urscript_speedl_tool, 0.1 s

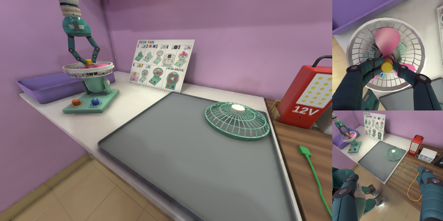R 275 -169 -85, -16 67 72, 99 11 12, 126, tips 0 -75 146, 12 74 147, -12 74 147. L -349 71 542, 0 100 1, 85 -1 53, 19, tips 0 19 145, 12 -16 146, -12 -18 146. Base. Head 46 32. Camera 257, 0 53 85, 100 0 0

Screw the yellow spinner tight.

speedl(in_tool([0.000, 0.000, 0.000, 0.00, 0.00, 0.00]), a=5) # right
rq_move(0) # right
set_thumb([0.000, 0.000, 0.000]) # right
set_index([0.000, 0.000, 0.000]) # right
set_middle([0.000, 0.000, 0.000]) # right
speedl(in_tool([-0.008, -0.009, 0.001, -0.02, 0.02, 2.01]), a=5) # left
rq_move(247) # left
set_thumb([0.000, 0.000, 0.000]) # left
set_index([0.000, 0.000, 0.000]) # left
set_middle([0.000, 0.000, 0.000]) # left
set_base([0.000, 0.000, 0.00])
set_head([0.00, 0.00])
